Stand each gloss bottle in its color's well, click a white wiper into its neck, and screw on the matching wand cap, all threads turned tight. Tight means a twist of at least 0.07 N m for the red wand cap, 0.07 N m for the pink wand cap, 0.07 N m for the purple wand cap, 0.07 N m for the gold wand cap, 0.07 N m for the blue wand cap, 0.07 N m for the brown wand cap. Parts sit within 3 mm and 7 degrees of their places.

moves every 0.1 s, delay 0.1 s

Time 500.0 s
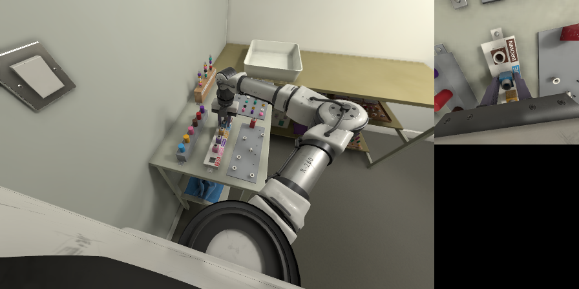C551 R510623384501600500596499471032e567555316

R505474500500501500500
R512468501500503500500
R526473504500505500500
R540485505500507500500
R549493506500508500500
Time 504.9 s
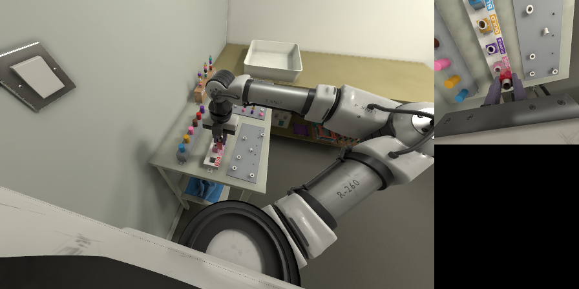C551 R501606342501600501595499469023e578541294

R484524483499498501500
R493524493
R498517498
R500509500
R500503500
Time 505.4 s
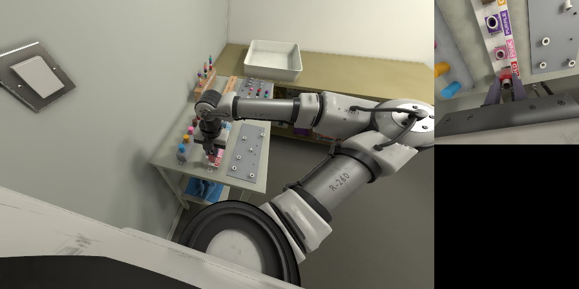C551 R495615335500600500596500471023e576543299

hold
hold
R500502500
R500504500
R500506500
R500508500
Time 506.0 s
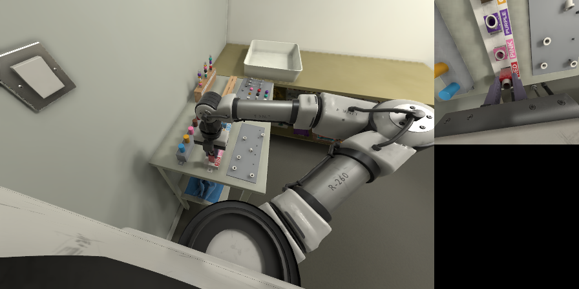C551 R495617335500600500596500471023e576543299

R500511500
R500512500
R500510500
R500507500
R500504500
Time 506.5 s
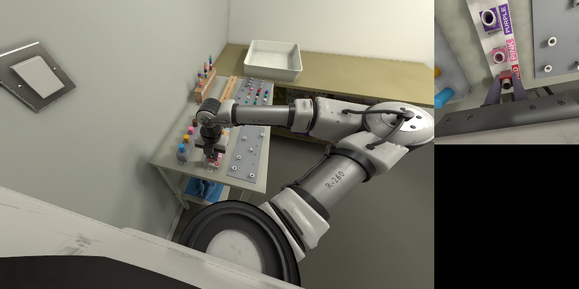C551 R495622335500600500596500471023e576545300

hold
hold
R500501500500500500510
R500501500500500500509e500504501
hold
hold
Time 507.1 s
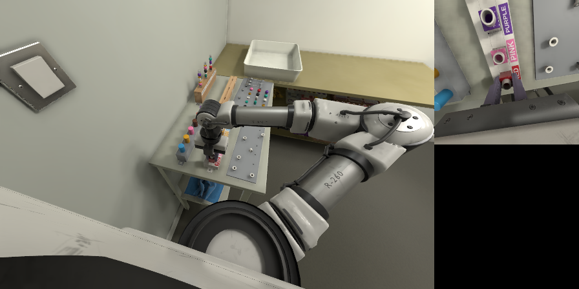C551 R495622336501600500596499471023e576546301

hold
hold
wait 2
R500492500500500500495
R501483500501500500500
R507470503504500499500
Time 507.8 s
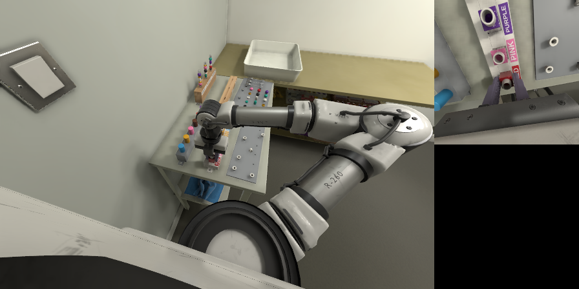C551 R495622335500600500596500471027e576546301

R517464506507500498500
R533474511512500496500
R547491516517500495500
R554503519520500494500
R554508519521500494500
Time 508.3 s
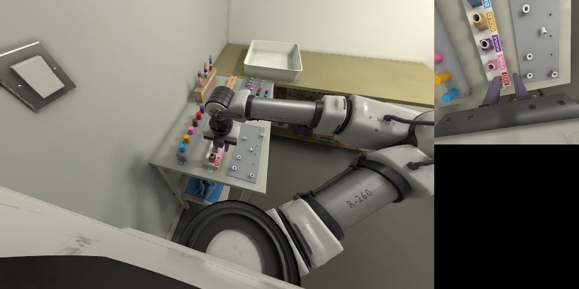C551 R507609340506598517596499471027e581540285

R553511518520500494500
R550511517519500495500
R542513514514500496500
R531514510509500497500
R517515506505500498500
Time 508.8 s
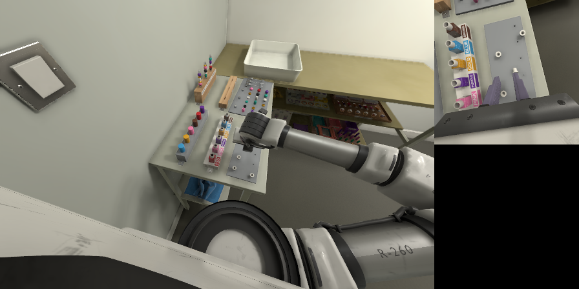C551 R533615348514587547596500471027e589548259

R507513502
R501508500
hold
hold
hold
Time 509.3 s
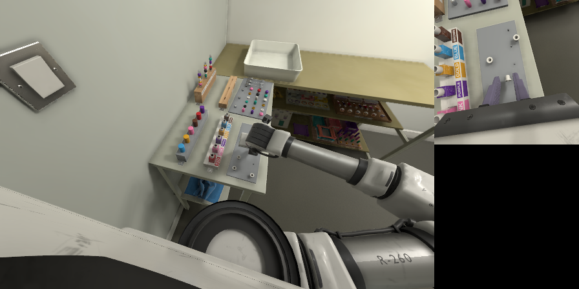C551 R537620349516585551596499471027e590552256

R500503500
R500507500
R500512500
R500515500
R500515500
R500513500
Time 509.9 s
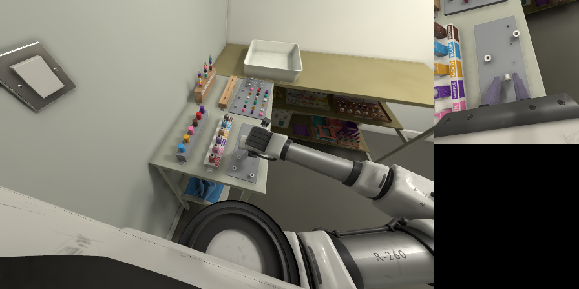C551 R537624349516585551596499471027e591555257

R500509500
R500505500
R500502500
hold
hold
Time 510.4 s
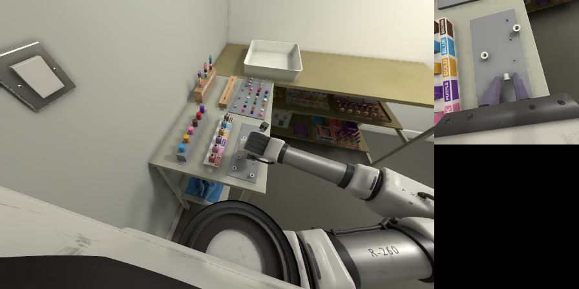C551 R537628349516585551596499471027e591558258

R500500500500500500482
hold
hold
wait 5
R500499500
R500497500499501501500
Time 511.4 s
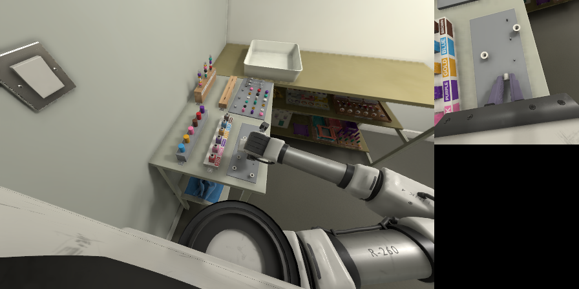C551 R537628349516585551596499471014e591558258

R501496499494504502500
R501495498488507503500
R500494497481510507500
R500492496475514510500
R502492498472516513500
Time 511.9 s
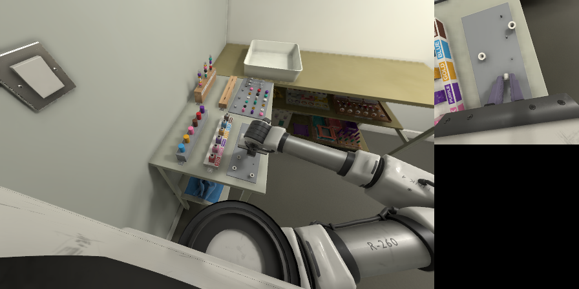C551 R538626348515592536593499463014e590553264

R502494501472517515500
R502498503472517518500
R502500504473517519500
R501501504475517520500
R500501504477517521500
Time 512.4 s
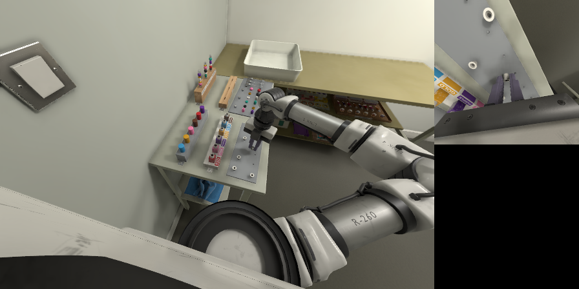C551 R539624349490599487577500437014e588555278

R498502502478517522500
R497502501481515522500
R497503500486512517500
R498503500492508511500
R498502500496503505500
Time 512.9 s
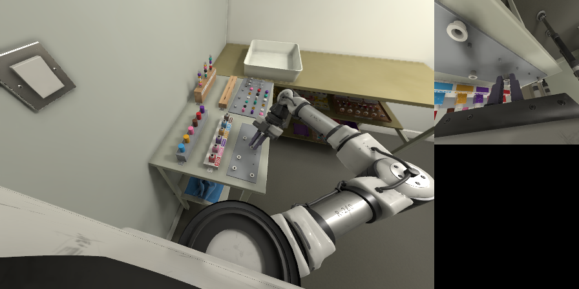C551 R538625350449578464557500418014e587568284

R499502500499501502500
hold
hold
hold
R500502500
R500504500
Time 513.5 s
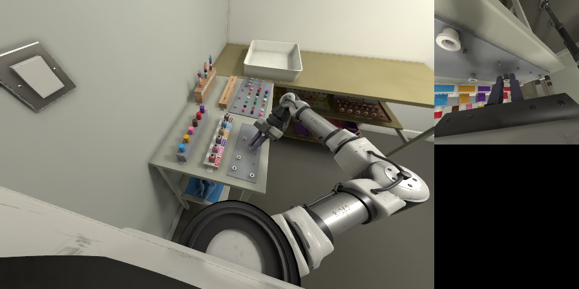C551 R538626350444574463554500416014e588571284

R500505500
R501504500500500500511
hold
R500501500
hold
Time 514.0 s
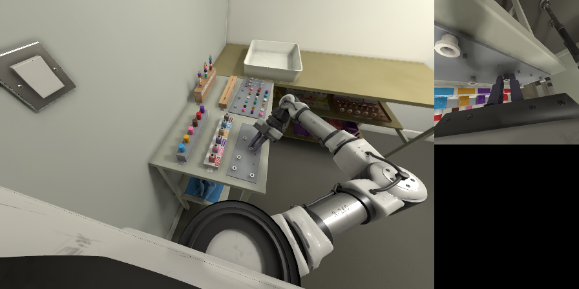C551 R538627350444574463554500416015e588572284

hold
hold
R500499500
R500497500500500499500
R501494500502500496500
R501492501505500493500
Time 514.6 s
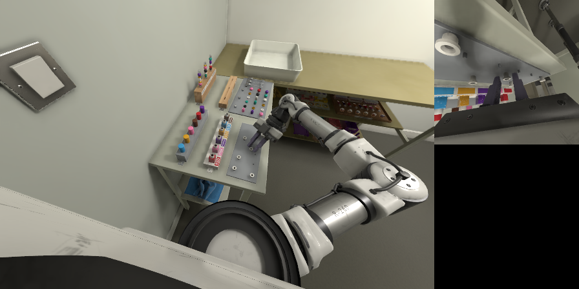C551 R538627350444575463554499416025e587571284

R502490501510500487500e503482490
R503490502513500481500e502471488
R501492500515500477500e501464486
R498494499516500476500e499464487
R497497498516500477500
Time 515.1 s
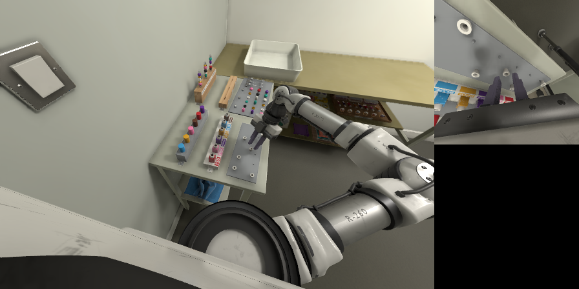C551 R539622350470593480554499416025e588559279

R498501499515500478500
R499504499511500483500
R500505500507499489500
R501504501504500495500
R500503501
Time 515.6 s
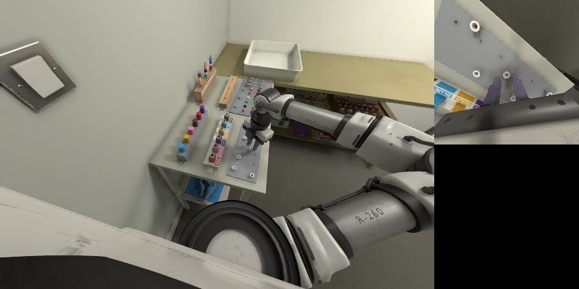C551 R538623350500600499555499416025e586546276

R500502500500500500500
hold
hold
hold
R501504500
R501508500
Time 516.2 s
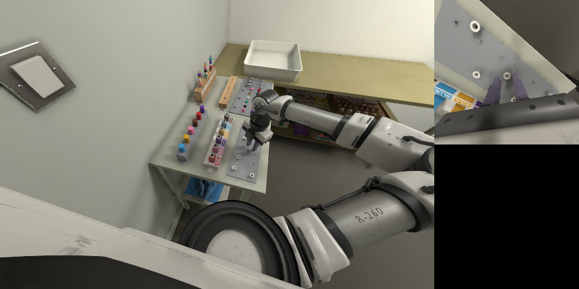C551 R538624350501600500555499416025e586546277

R500508500
R500506500
hold
hold
hold
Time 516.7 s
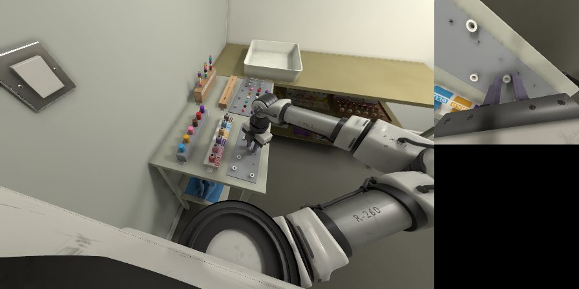C551 R538627350501600500555499416025e586548277

R500500500500500500481
hold
hold
hold
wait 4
R499492500
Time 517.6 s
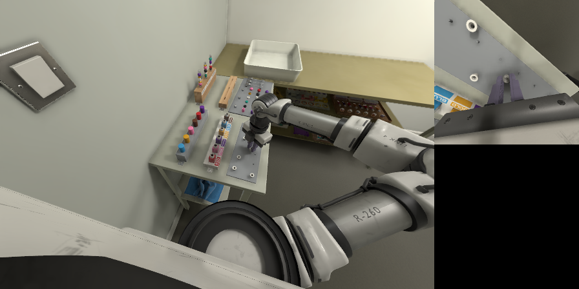C551 R538627350501600499555499416014e586548277

R495484501
R482478504
R467477508
R456476511
R451477512e484499537
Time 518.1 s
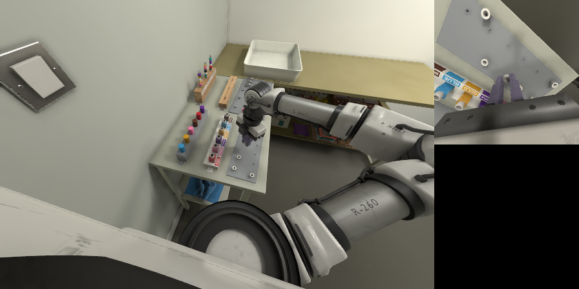C551 R529618352501600500555499416014e584543281

R451478512e484508539
R453481512e482504537
R459487510
R466494508
R480504505
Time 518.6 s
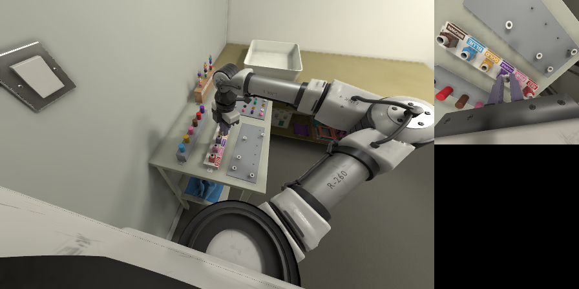C551 R506609359501600500555499416014e575542300

R492509502
R499507501
hold
hold
hold
R501503500
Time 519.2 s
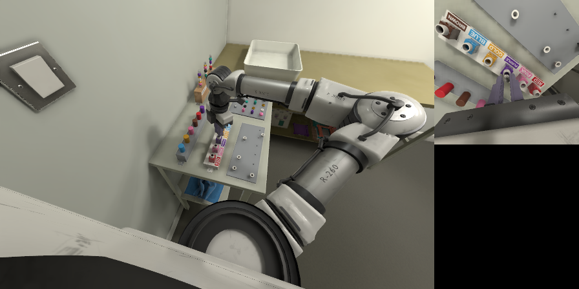C551 R502611360501600500555499416014e572543304

R501507500
R500510500
R500511499
R500510499
R500510500
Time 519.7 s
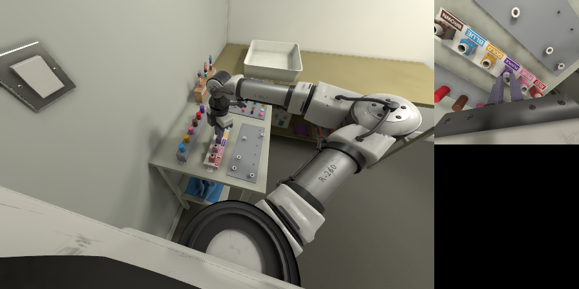C551 R503615360501600500555499416014e572544305

R500511500
R500515500
R500517500
R500516500
R500508500
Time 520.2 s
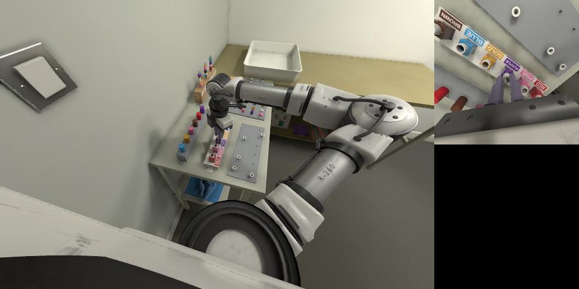C551 R502616361501600500555500416014e572545306

R500500500
R500495500
R500492500
hold
R500497500
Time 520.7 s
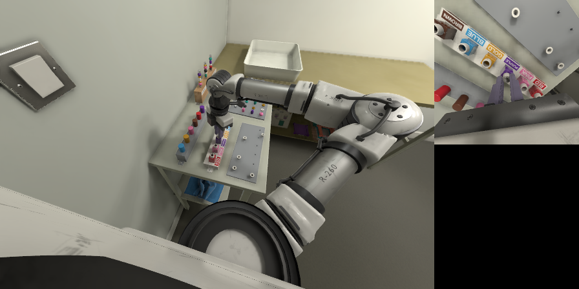C551 R502613360501600500555499416014e572544305

hold
hold
hold
R500505500
R500509500500500500512
R500508500
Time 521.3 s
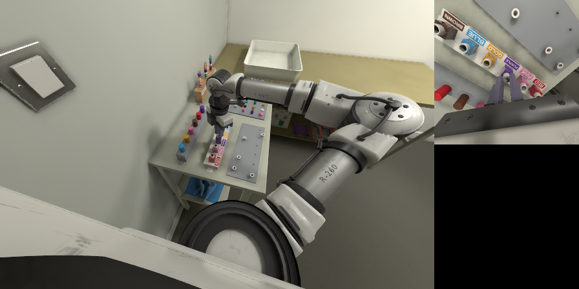C551 R502614360501600500555499416014e572544305

hold
hold
hold
hold
R501493498
R505486494
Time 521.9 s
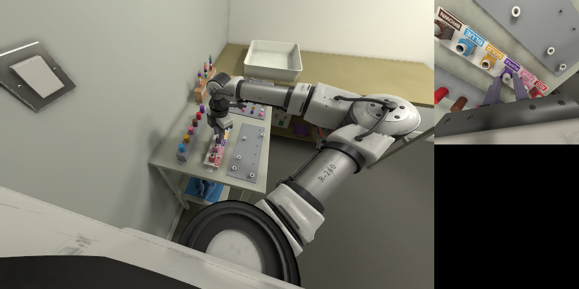C551 R502616360501600500555499416026e572544305

R515488481
R525495468e522499464
R532503460e527503454
R534507457e526505449
R535510456
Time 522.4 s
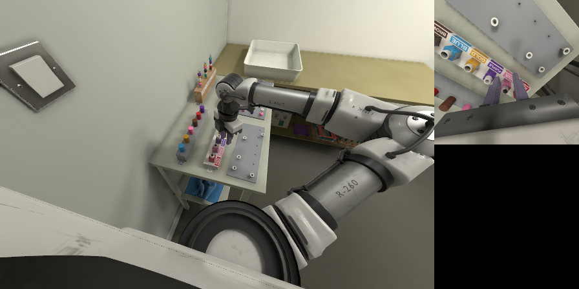C551 R511612348501600500555500416026e580543291

R534510456
R534510457
R532511459
R527513466
R520515474
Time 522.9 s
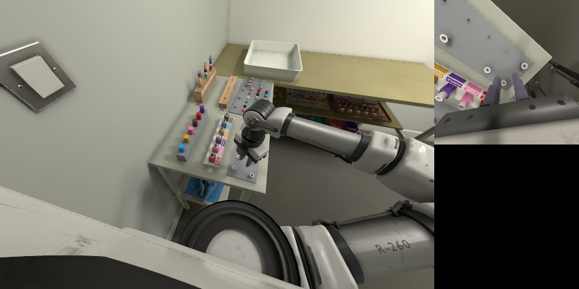C551 R528617325500600500555500416026e589546260

R511515485
R505513494
hold
hold
R500500501
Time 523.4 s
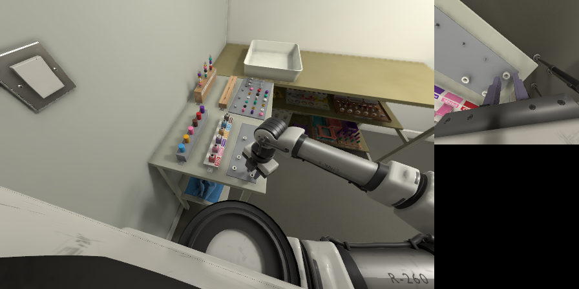C551 R533624318500600500555500416026e589549249

hold
R500501500
R500504499
R500508499
R500508500
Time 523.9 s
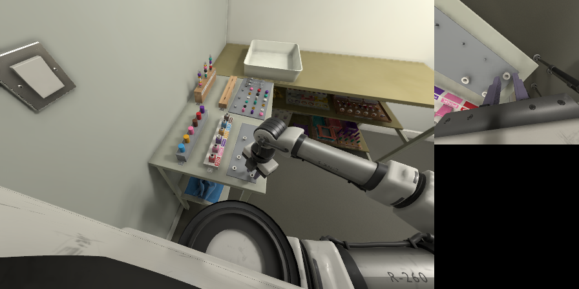C551 R533624318500600499555499416026e590550250

R500506501
R500503500
hold
hold
R500500500501500500480
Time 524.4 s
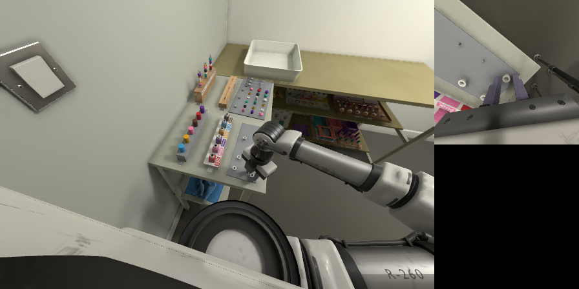C551 R533627318500600499555499416026e590551250

hold
hold
hold
hold
hold
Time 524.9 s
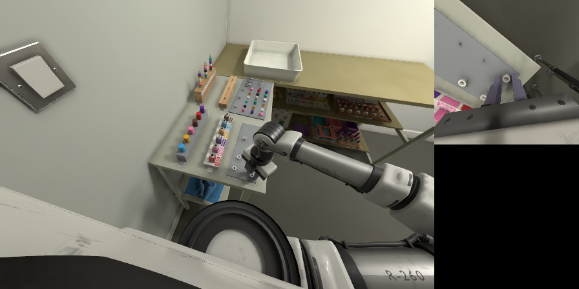C551 R533627318500600500555500416015e590551250

hold
hold
R500494501
R497487502
R486481506
R473479511
